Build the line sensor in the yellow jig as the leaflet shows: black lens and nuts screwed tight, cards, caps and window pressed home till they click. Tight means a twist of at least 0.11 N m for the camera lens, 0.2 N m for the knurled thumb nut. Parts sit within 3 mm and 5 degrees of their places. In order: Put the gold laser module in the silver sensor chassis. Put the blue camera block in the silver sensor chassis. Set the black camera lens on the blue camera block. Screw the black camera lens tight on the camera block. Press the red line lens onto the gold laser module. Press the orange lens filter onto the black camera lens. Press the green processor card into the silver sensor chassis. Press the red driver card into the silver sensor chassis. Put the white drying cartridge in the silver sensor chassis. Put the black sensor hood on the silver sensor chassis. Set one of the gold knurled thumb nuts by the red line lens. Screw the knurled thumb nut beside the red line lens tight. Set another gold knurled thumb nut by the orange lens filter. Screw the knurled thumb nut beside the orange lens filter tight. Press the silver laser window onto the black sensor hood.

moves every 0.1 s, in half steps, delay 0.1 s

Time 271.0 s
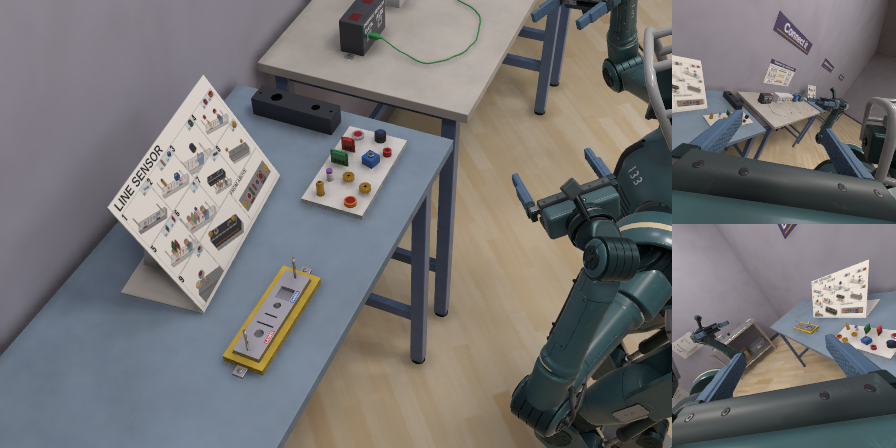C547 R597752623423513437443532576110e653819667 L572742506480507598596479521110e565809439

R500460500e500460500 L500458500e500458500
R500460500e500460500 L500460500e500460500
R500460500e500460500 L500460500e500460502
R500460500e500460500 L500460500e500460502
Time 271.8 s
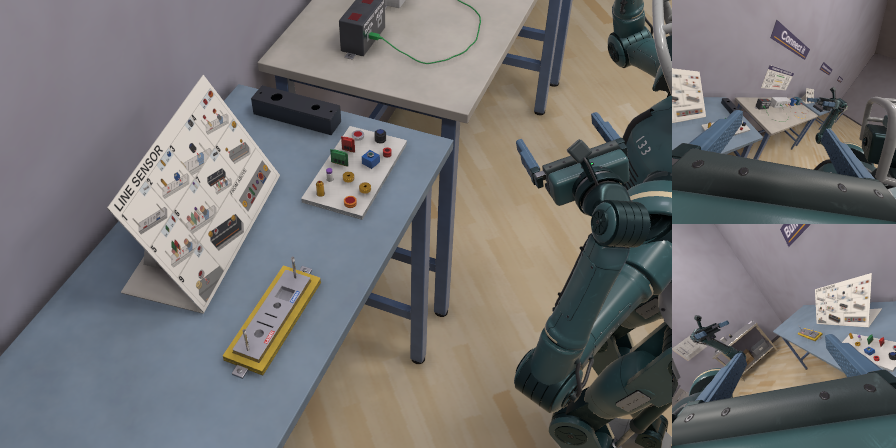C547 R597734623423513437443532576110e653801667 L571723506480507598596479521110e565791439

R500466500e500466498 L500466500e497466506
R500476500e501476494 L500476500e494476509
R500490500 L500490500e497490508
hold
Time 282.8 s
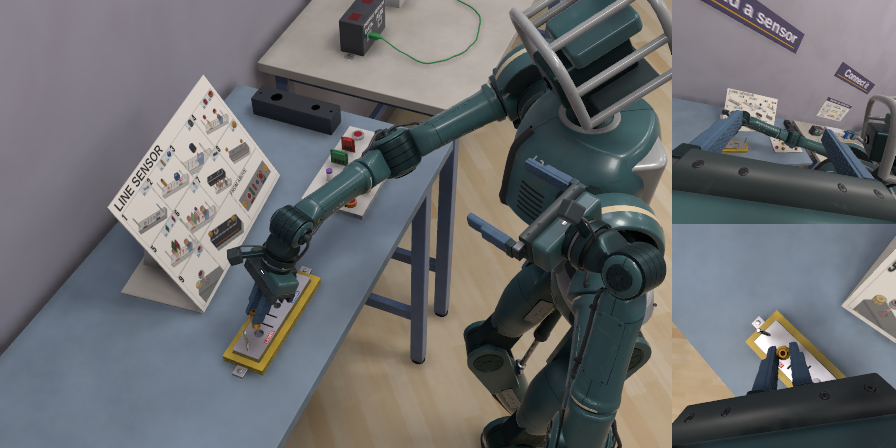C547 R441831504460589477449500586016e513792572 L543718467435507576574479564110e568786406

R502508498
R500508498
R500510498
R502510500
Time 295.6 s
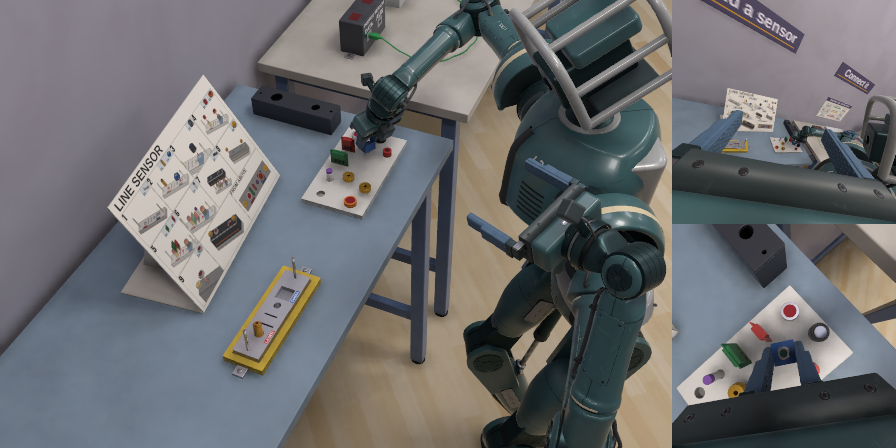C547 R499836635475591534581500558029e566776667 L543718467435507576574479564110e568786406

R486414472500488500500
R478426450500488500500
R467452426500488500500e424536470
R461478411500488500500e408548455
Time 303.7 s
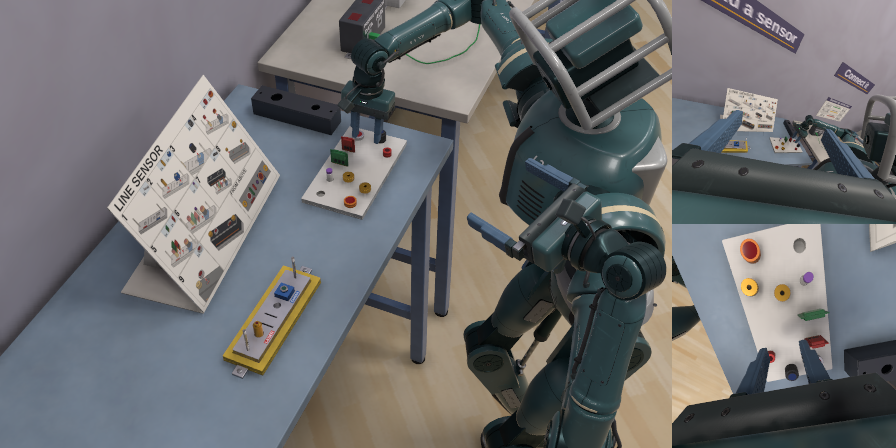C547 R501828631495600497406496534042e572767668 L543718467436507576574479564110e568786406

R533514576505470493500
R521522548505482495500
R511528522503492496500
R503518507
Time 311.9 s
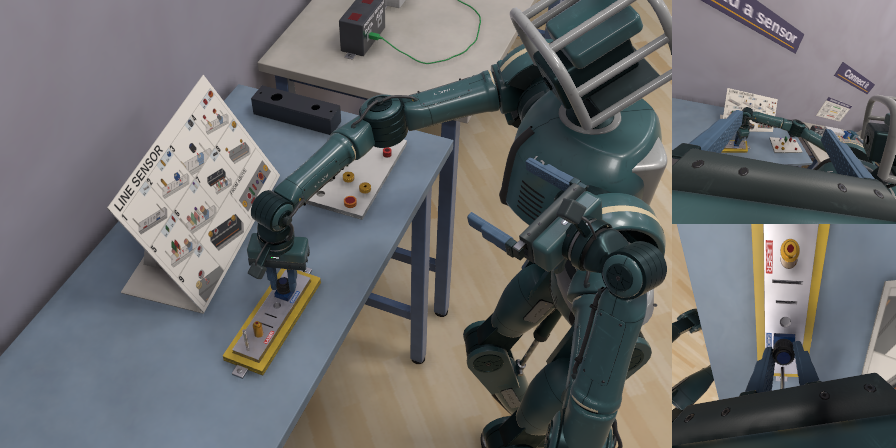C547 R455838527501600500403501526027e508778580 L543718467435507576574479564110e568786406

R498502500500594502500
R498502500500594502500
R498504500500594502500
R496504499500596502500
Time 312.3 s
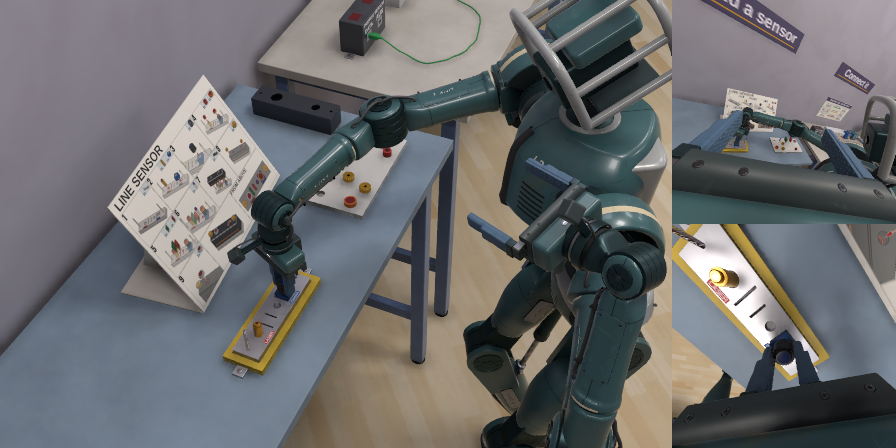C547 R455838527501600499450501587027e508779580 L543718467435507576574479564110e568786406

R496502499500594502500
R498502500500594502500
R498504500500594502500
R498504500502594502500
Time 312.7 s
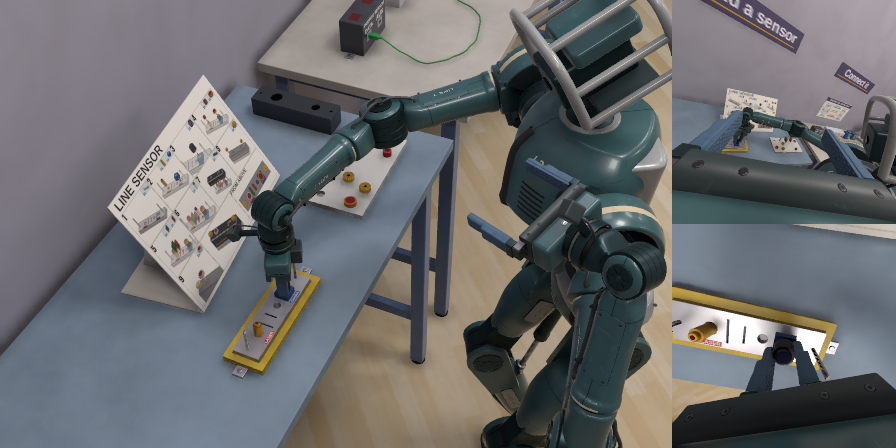C547 R455838527501600499509501600027e508779580 L543718467435507576574479564110e568786406

R498502502502594502500
R498502502500594502500
R498504502500594502500
R498504502500594500500
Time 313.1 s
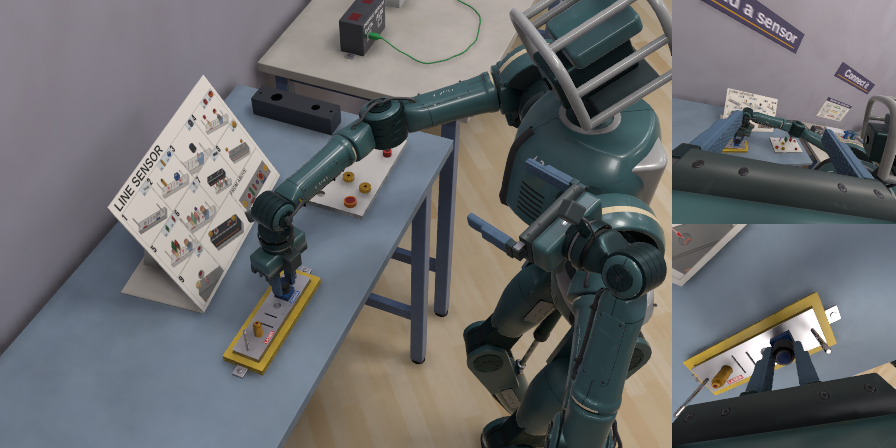C547 R455838527500600499571501570027e508780580 L543718467435507576574479564110e568786406

R498504502500592500500
R500504502502592500500
R500504502502594502500
R500504502500594500500
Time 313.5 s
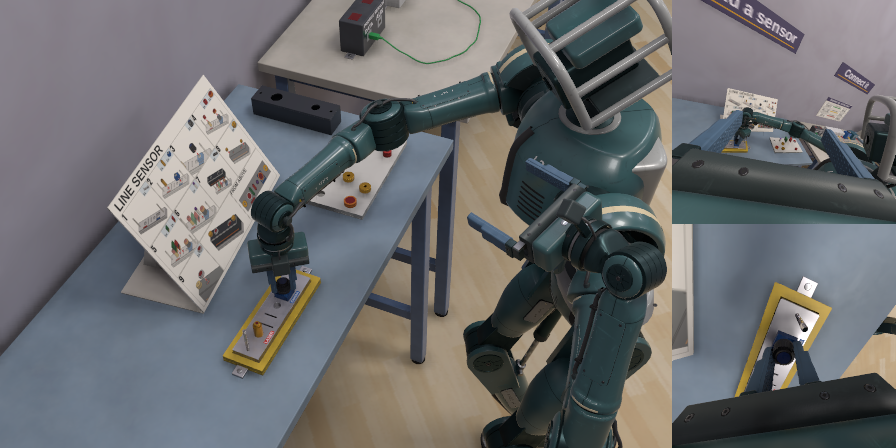C547 R455838527500600499600500508027e508780580 L543718467435507576574479564110e568786406

R500504502500592500500
R500504502500568500500
R500504502502532500500
hold
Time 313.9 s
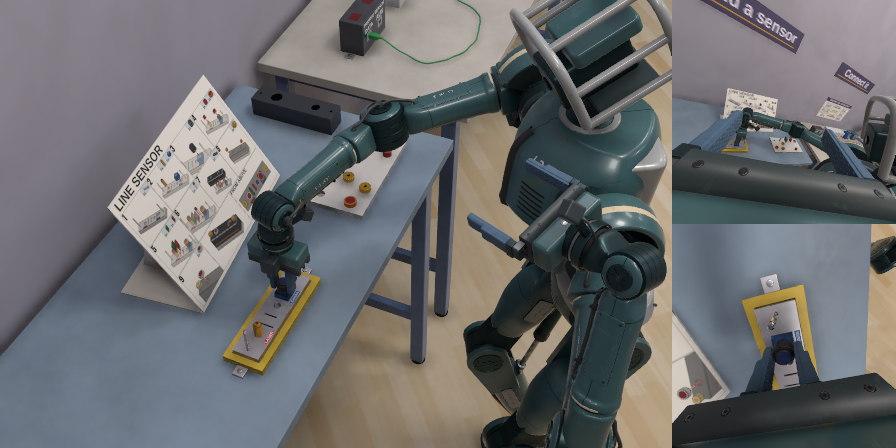C547 R454838527500600499588499453027e508781580 L543718467435507576574479564110e568786406

hold
R500500500500500500500
hold
hold
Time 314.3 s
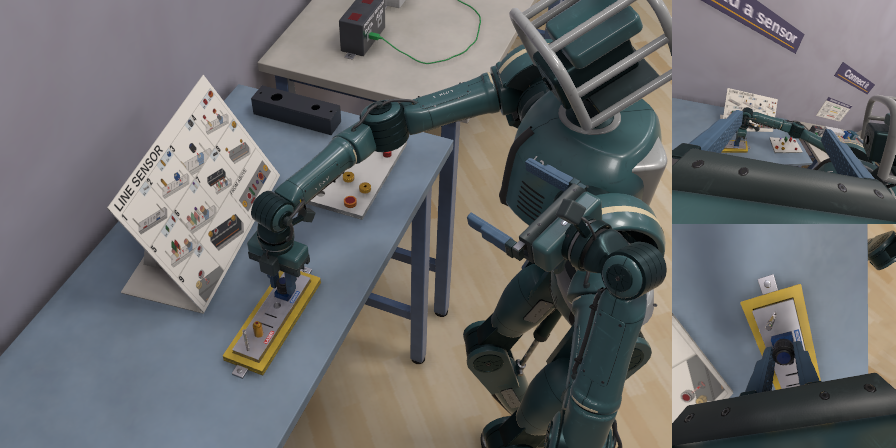C547 R454838527500600499588500452027e508781580 L543718467436507576574479564110e568786406

hold
R500500500500500500510
R500502500
R502502502500498500500
hold
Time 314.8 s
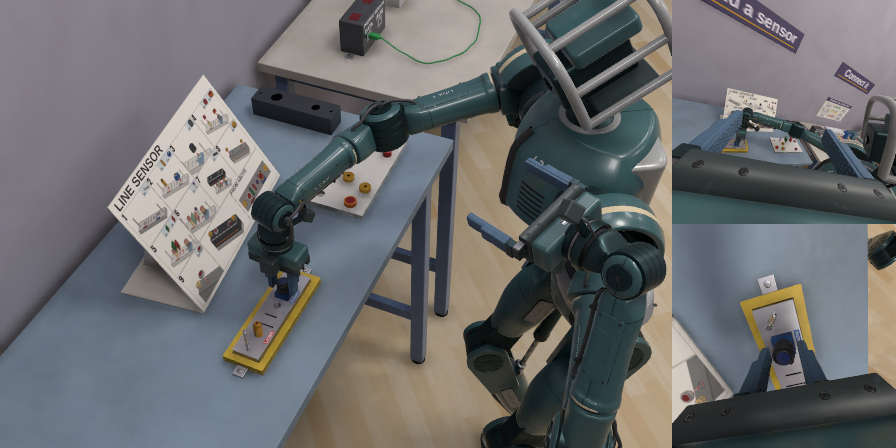C547 R455838527500600499588500452037e508781580 L543718467436507576574479564110e568786406

R500500502500494500500
R500500500500458500500
R500500498502416498500
R500500498502394498500
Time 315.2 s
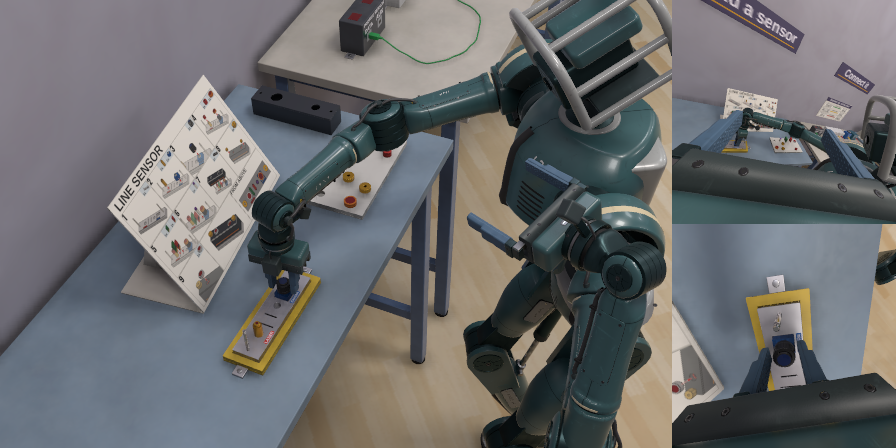C547 R455838527500600499596500473037e508781581 L543718467435507576574479564110e568786406

R500500500500390498500
R500500502500390500500
R500500502500390500500
R500500500500390498500
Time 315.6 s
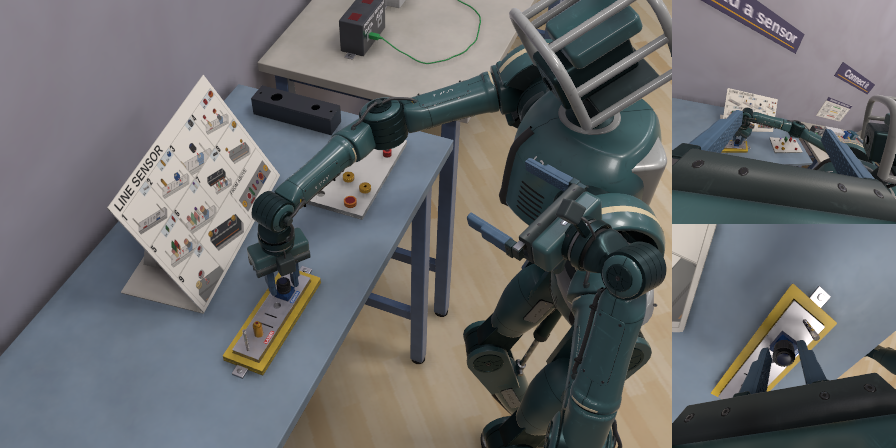C547 R455838527500600500580500560037e508780581 L543718467435507576574479564110e568786406

R500500498500390498500
R500500498500390500500
R500500500500388500500
R498500502500388500500
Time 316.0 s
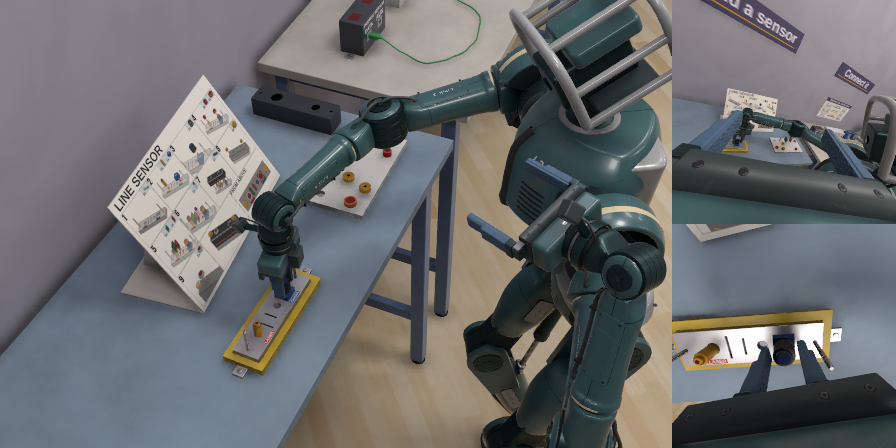C547 R455838527500600499520501598037e508779581 L543718467435507576574479564110e568786406

R500500500500390498500
R500500500502390498500
R500500500500390500500
R500500500500390500500
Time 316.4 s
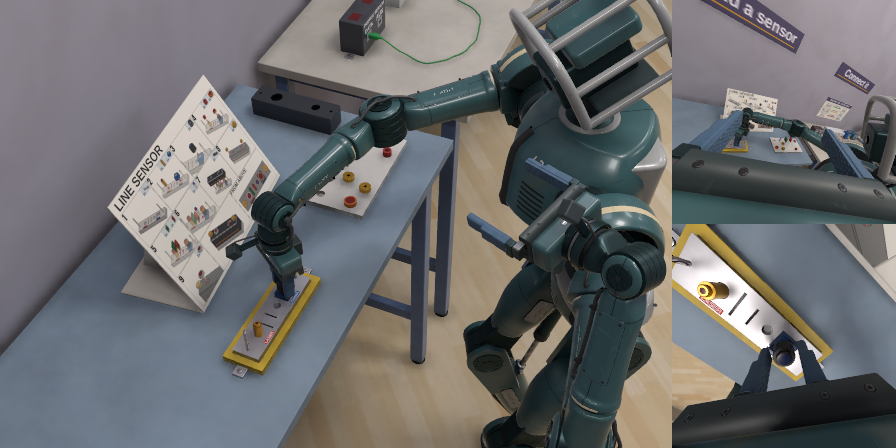C547 R455838527500600500440500580037e507778580 L543718467435507576574479564110e568786406

R500500502500390498500
R500500498500388498500
R500500500500388500500
R500500500500390500500
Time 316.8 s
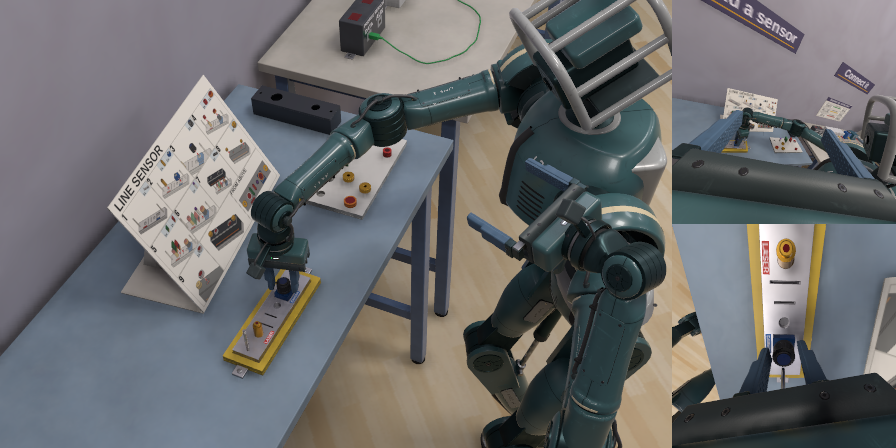C547 R455838527500600499400500510037e507777580 L543718467435507576574479564110e568786406

R500500500500390498500
R500500498502388498500
R500500500502390500500
R500500502500390500500
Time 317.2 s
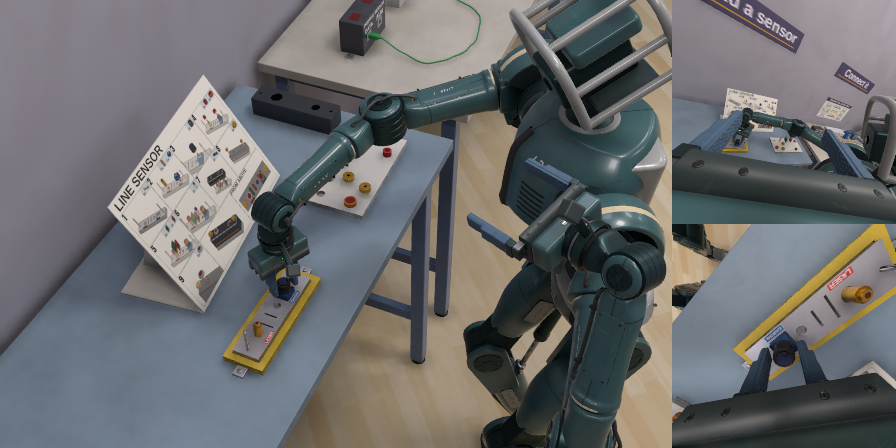C547 R455838527500600500426500433037e507777580 L543718467435507576574479564110e568786406

R500500502500388498500
R500500500500390498500
R500500498500390498500
R500500500500390498500
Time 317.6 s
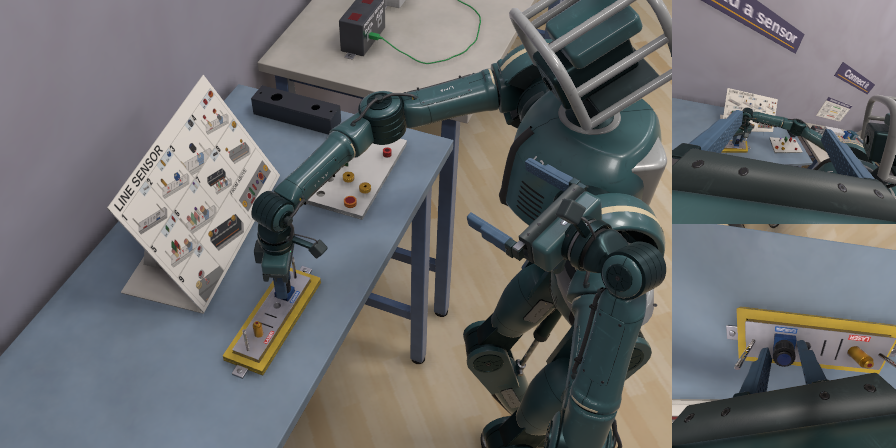C547 R455838527500600499510499400037e507776581 L543718467435507576574479564110e568786406

R500500500500394500500
R500500500500432500500
R500500500502474500500
hold
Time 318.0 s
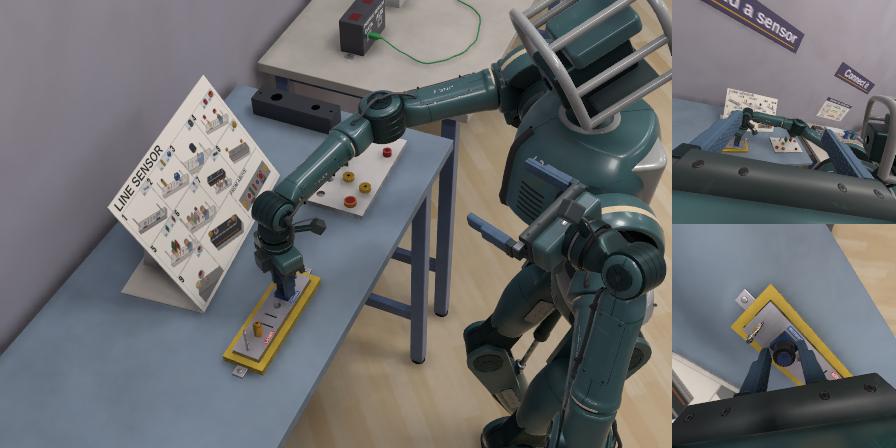C547 R455838527500600500557500418037e507776581 L543718467435507576574479564110e568786406

R500500500500500500463
hold
hold
hold
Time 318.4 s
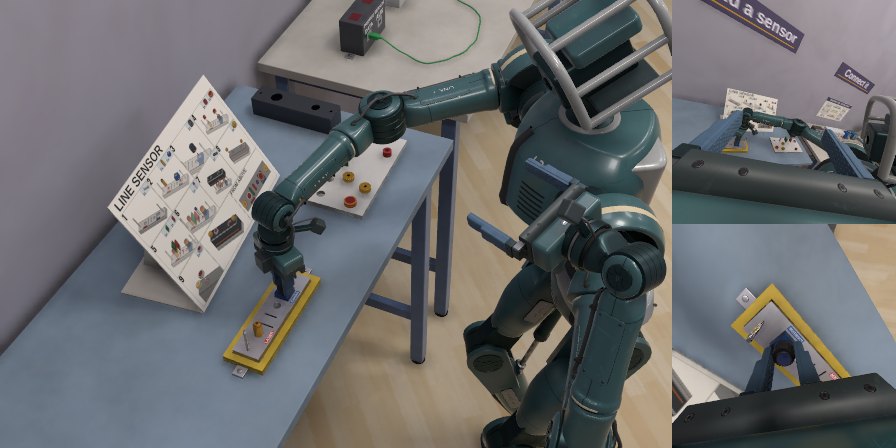C547 R455838527500600500558500418027e507776581 L543718467435507576574479564110e568786406

R500500500500506500500
R500500500500542500500
R500500500500584500500
R500500500500606502500
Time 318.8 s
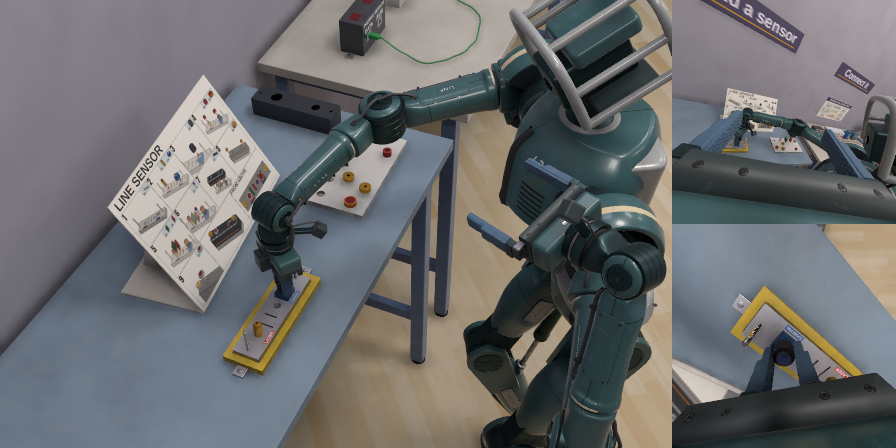C547 R455838527500600500529500404027e507776580 L543718467435507576574479564110e568786406

R500500500500610502500
R500502500498610502500
R500502500498610502500
R500502500500612502500
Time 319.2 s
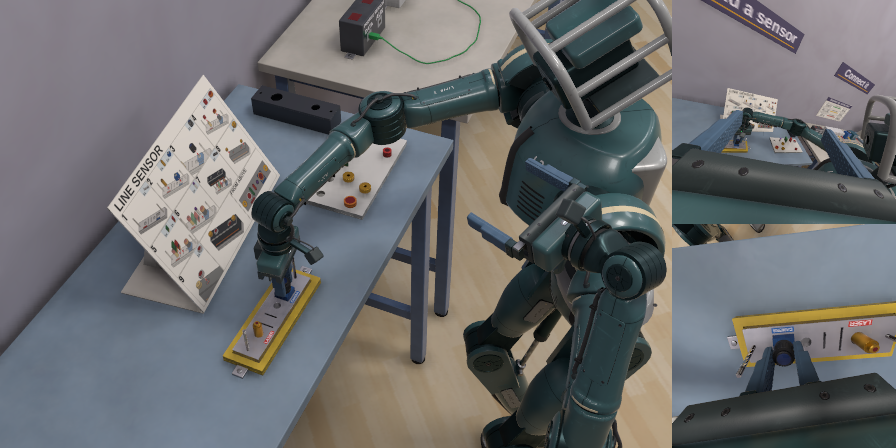C547 R455838527500600500459500409027e507776580 L543718467435507576574479564110e568786406

R500502500500612500500
R500502500500610502500e502508502
R500502500500610502500
R498502500498610502500
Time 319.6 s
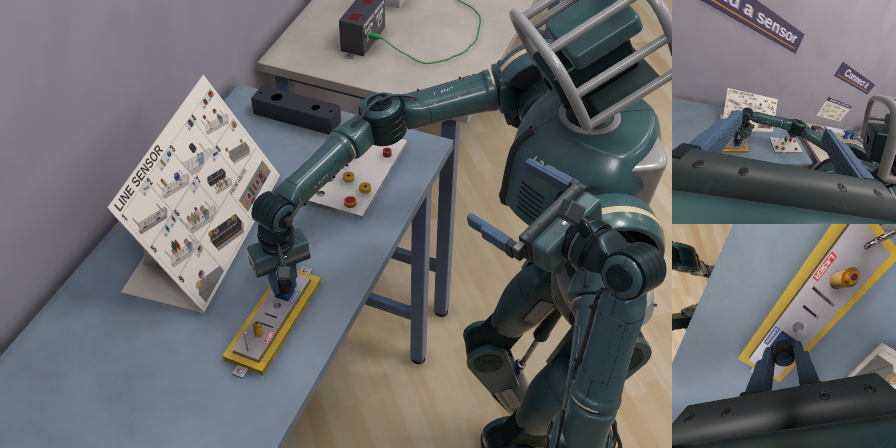C547 R455838527500600500405500469027e507777580 L543718467435507576574479564110e568786406

R498502500500612502500
R500502500500612502500
R500502500500610502500
R500502502500610502500
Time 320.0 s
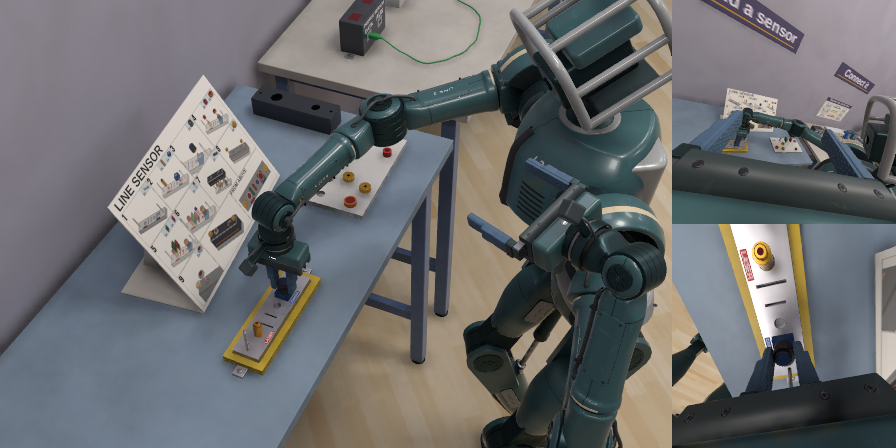C547 R455838527500600499413500550027e507778581 L543718467436507576574479564110e568786406

R498502502500612500500
R498502502500612500500
R500502500502610502500
R500502500502610502500
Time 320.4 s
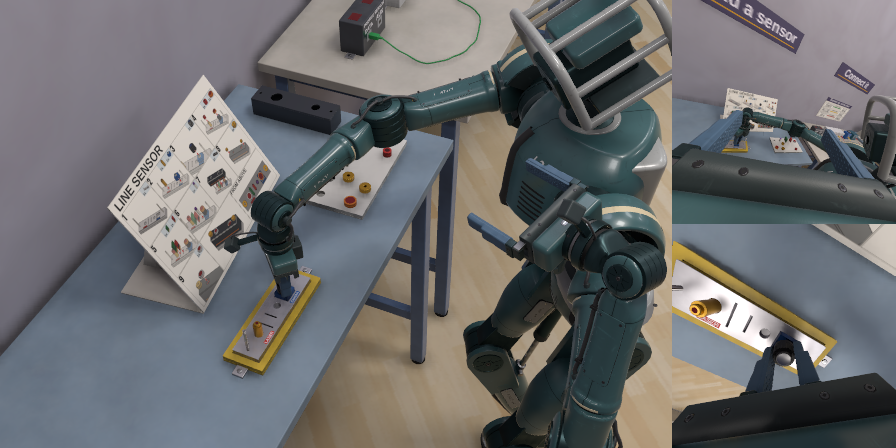C547 R455838527500600499489501599027e507778580 L543718467435507576574479564110e568786406

R500502502500610500500
R500502502500610500500
R500502502500612502500
R500502500500612502500
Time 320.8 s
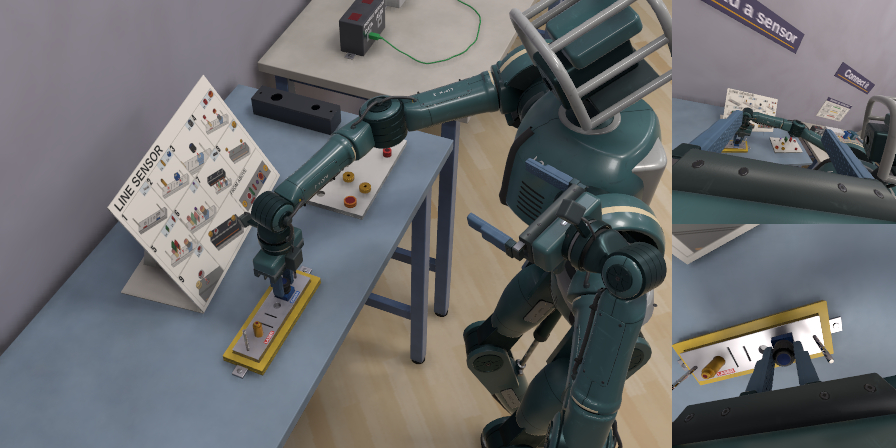C547 R455838527500600499558501582027e507779580 L543718467435507576574479564110e568786406

R500502500500610500500
R500502500500610500500
R500502500500610500500
R500502500500610500500e503512494
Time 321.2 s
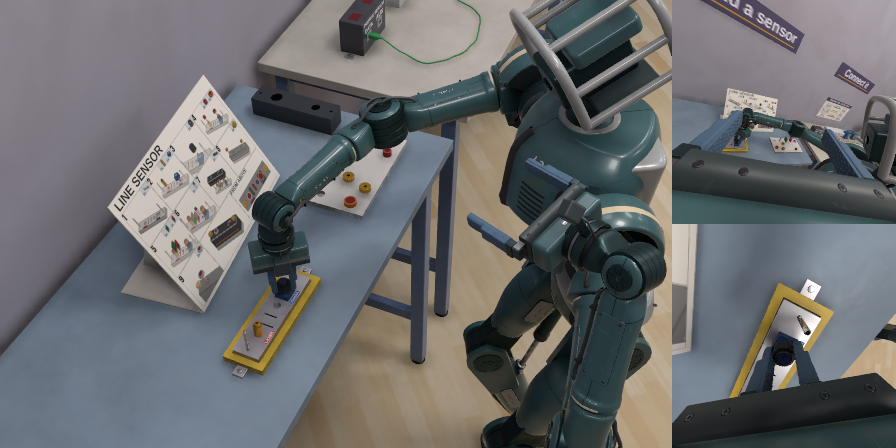C547 R455838527500600499599500513027e508779581 L543718467435507576574479564110e568786406

R500502500500606500500
R500500500500570500500
R500500500500528500500
hold
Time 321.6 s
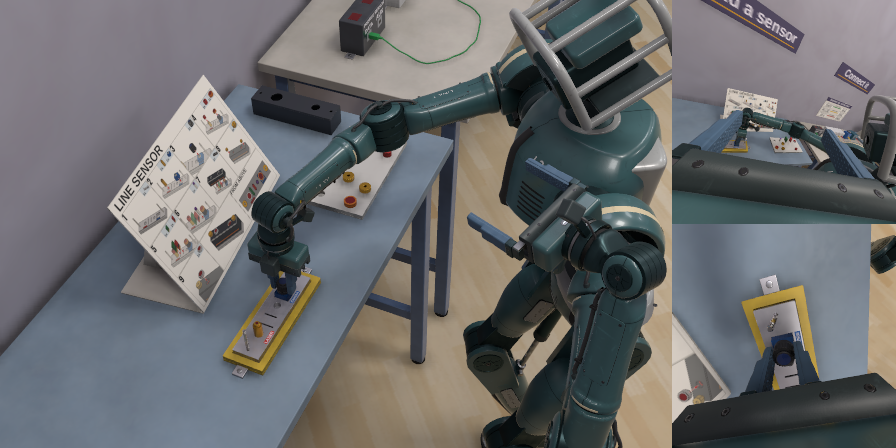C547 R455838527500600500588500452027e508781580 L543718467435507576574479564110e568786406

hold
R500500500500498500510
hold
hold
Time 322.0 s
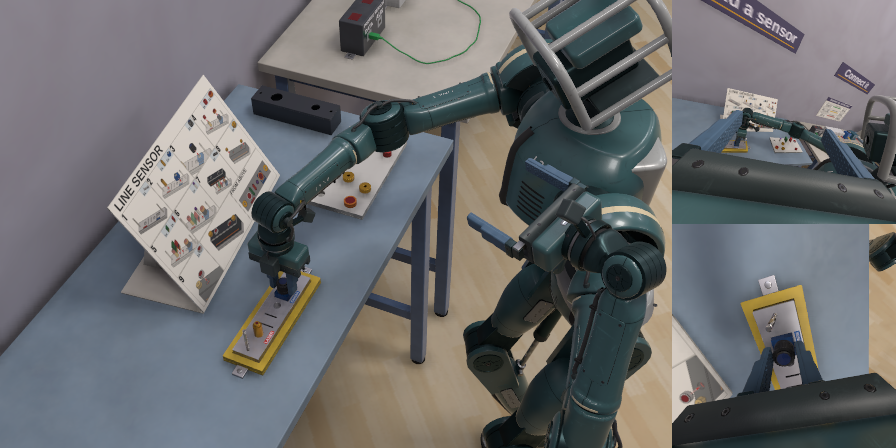C547 R455838527500600500588500453037e508781580 L543718467435507576574479564110e568786406

R500500500
R500500500500496500500
R500500500500460500500
R500500500500416498500
R500500500500394498500
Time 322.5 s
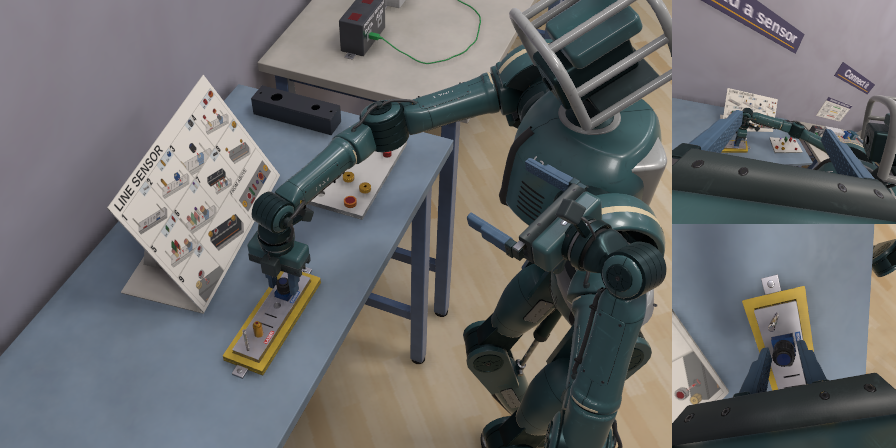C547 R455838527500600500596500472037e508781580 L543718467435507576574479564110e568786406

R500500500500390500500
R500500500500388500500
R500500500500388498500
R500500500502390498500
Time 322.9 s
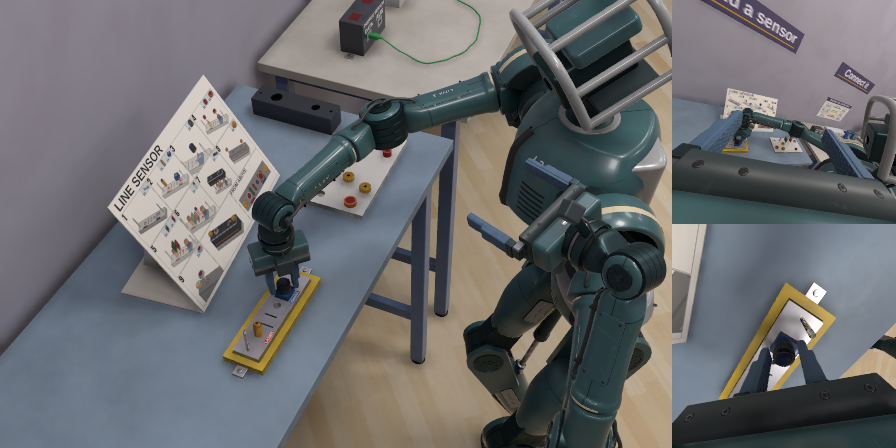C547 R455838527500600499590500543037e508780581 L543718467435507576574479564110e568786406

R500500500500390500500
R500500500500388500500
R500500500500390500500
R500500498500390498500
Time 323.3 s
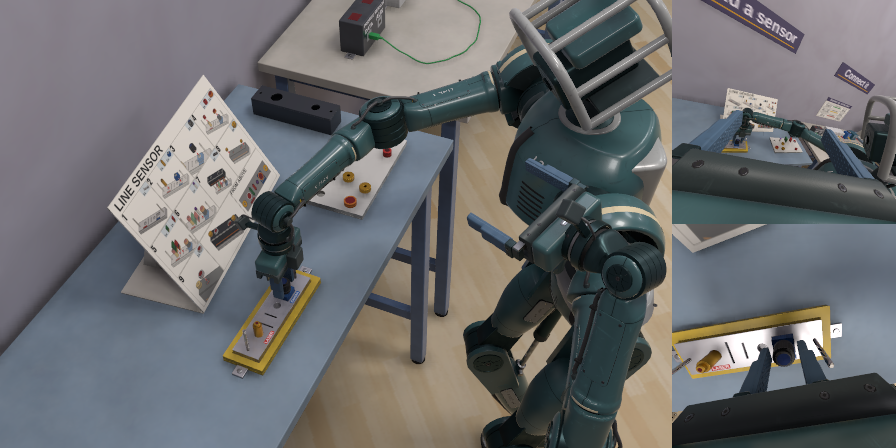C547 R455838527500600499529500596037e508779581 L543718467435507576574479564110e568786406

R500500500500390498500
R500500500500390500500
R500500502500388500500
R500500500502390498500
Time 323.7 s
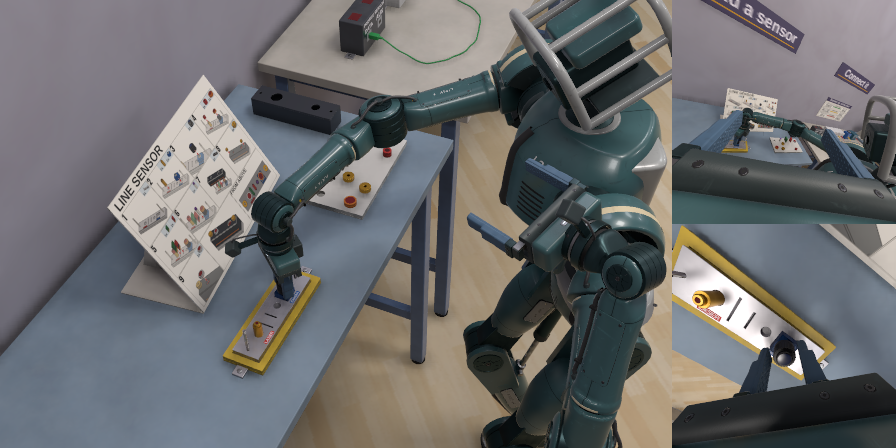C547 R455838527500600499440501580037e507778581 L543718467435507576574479564110e568786406

R500500500502390498500
R500500500500390500500
R500500502500390500500
R500500500500388498500
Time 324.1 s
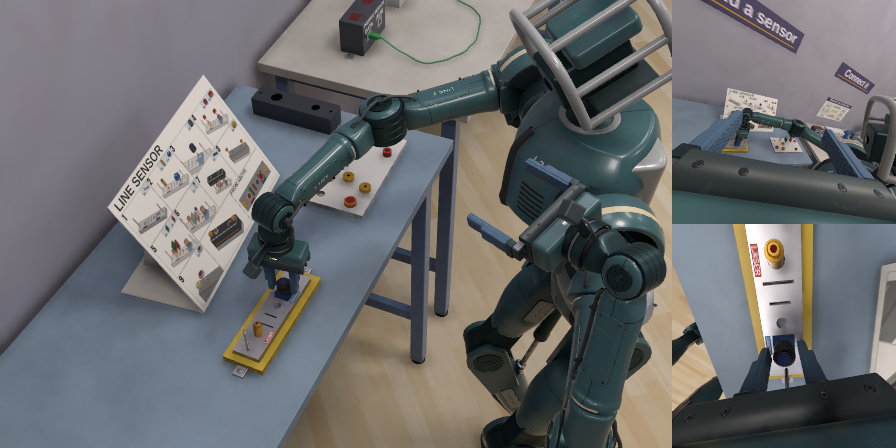C547 R455838527500600500401500510037e507777581 L543718467435507576574479564110e568786406

R500500498500388498500
R500500498500390498500
R500500500500390498500
R500500500500390500500
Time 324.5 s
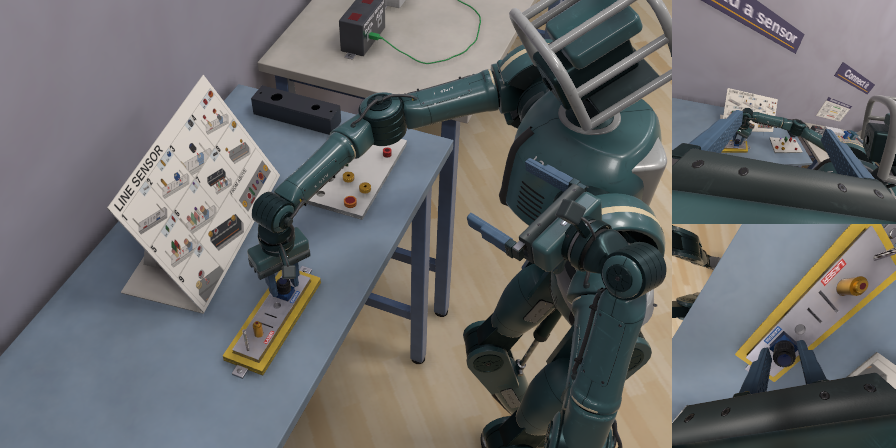C547 R455838527500600500425500434037e507777580 L543718467435507576574479564110e568786406

R498500500500388500500
R500500502500388498500
R500500500502390498500
R500500500502390500500
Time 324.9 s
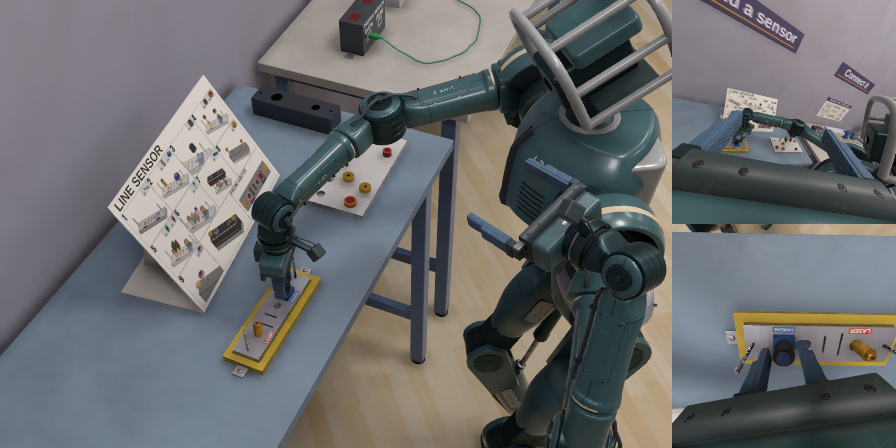C547 R455838527500600499499499400037e507776580 L543718467435507576574479564110e568786406

R500500500500394500500
R500500502500432498500
R500500500500474498500
hold
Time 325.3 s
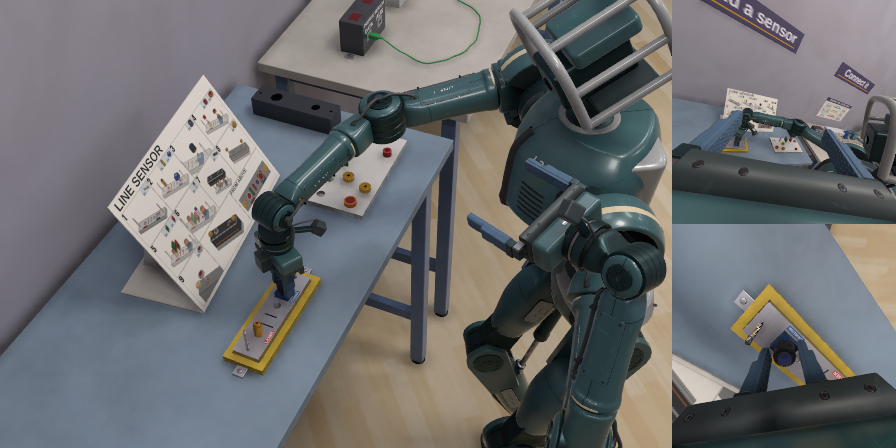C547 R455838527500600499557499418037e507776580 L543718467435507576574479564110e568786406

R500500500500500500463
hold
hold
hold
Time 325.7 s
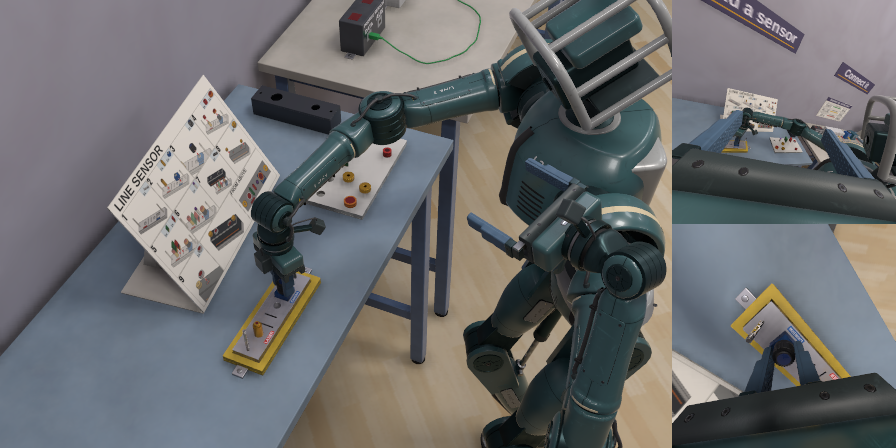C547 R455838527501600499558499418027e507776580 L543718467435507576574479564110e568786406

R500500500500506500500
R500500500500542502500
R500500500500584502500
R500500500500606500500
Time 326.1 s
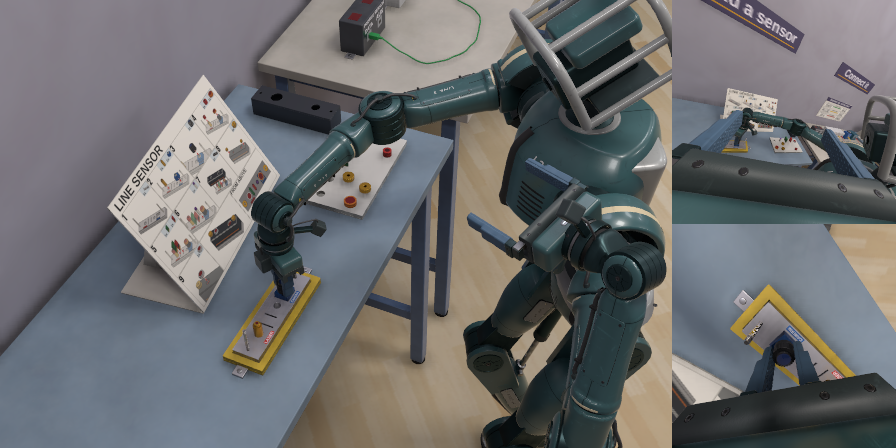C547 R455838527500600500539500408027e507776581 L543718467435507576574479564110e568786406

R500500500500610500500
R500500500500612502500
R500500500500610502500
R500500500498610502500
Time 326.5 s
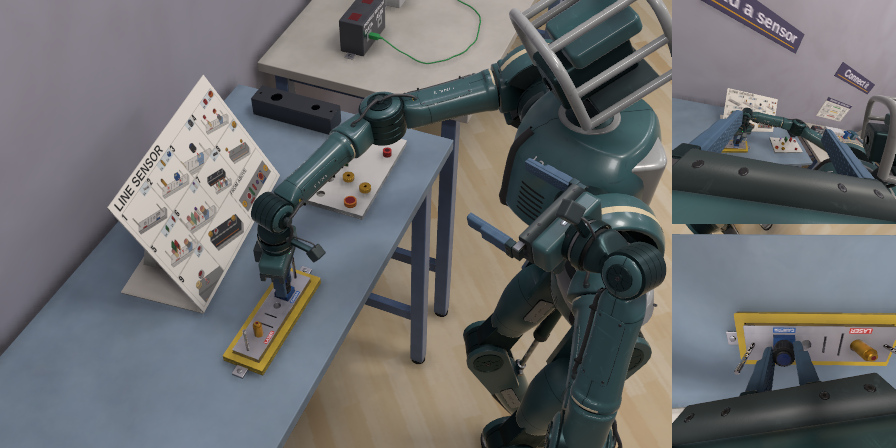C547 R455838527500600500458500409027e507776580 L543718467435507576574479564110e568786406

R500500500500612502500
R500500500500612502500e502508502
R500500500500610502500
R500500500498610502500
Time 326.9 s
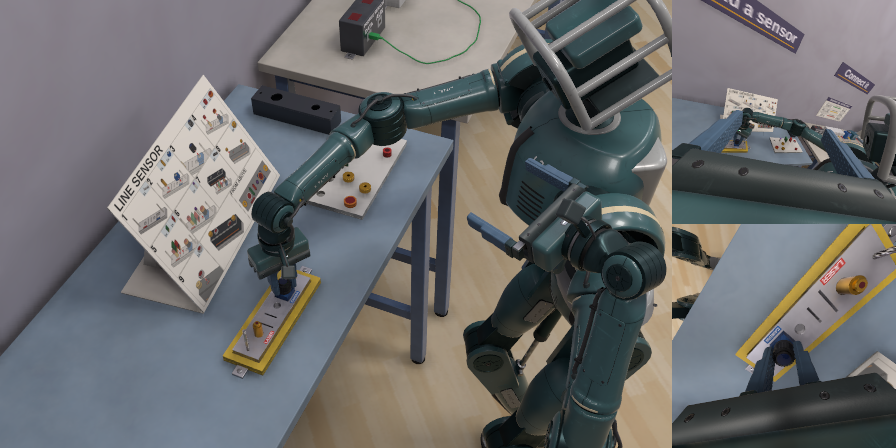C547 R455838527500600500408500460027e507777580 L543718467435507576574479564110e568786406

R498500500500610502500
R498500500500610500500
R500500500500612502500
R500502500500610502500
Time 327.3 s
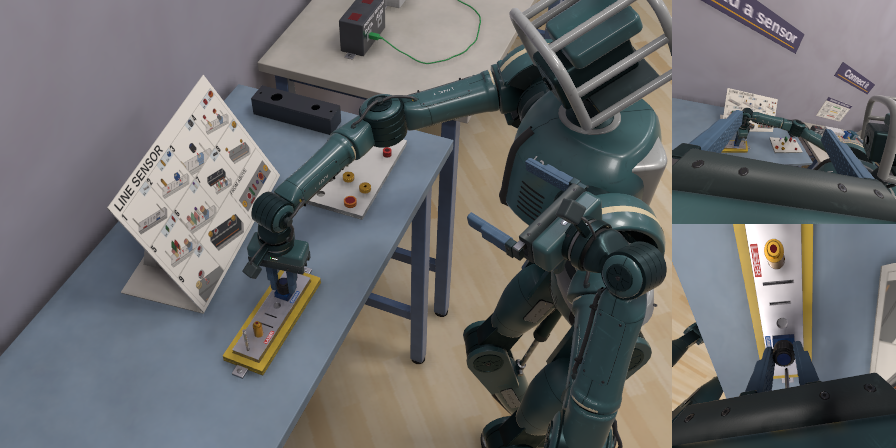C547 R455838527501600500413501550027e507778580 L543718467435507576574479564110e568786406

R500502502500610502500
R500500500500610502500
R500500500500612500500
R500502500500612500500
